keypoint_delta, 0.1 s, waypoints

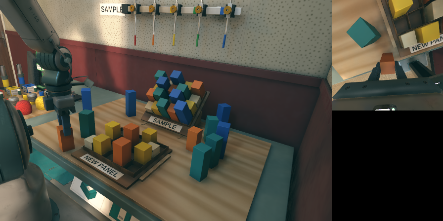R -305 325 580, 0 100 0, 65 0 -76, 37. Base. Camera 408, 3 38 92, 100 -7 0

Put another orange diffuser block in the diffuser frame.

R520455505509501489490501512 B500500500
